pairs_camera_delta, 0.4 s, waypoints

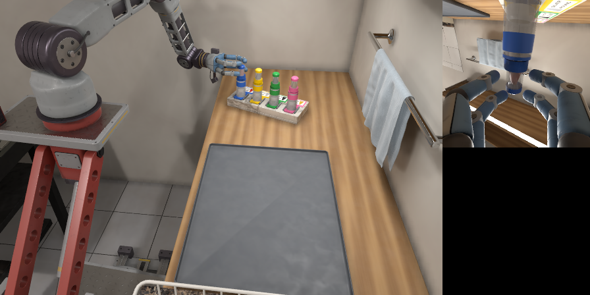R 76 -313 1369, 85 27 -45, 52 -42 74, 44, tips 19 -32 146, 18 28 146, -18 18 146, -18 -22 146. Base. Camera 739, -1 -80 -60

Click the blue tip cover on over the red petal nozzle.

position x=-45 y=-25 z=-15 rotation rx=-4.4 ry=-3.7 rz=-0.2 grip=+31 thumb thumb_x=+0 thumb_y=-16 thumb_z=+0 index index_x=+0 index_y=+17 index_z=+0 middle middle_x=+0 middle_y=+25 middle_z=+0 ring ring_x=+0 ring_y=-21 ring_z=+0 | base forward=+0 left=+0 turn_left=+0.0
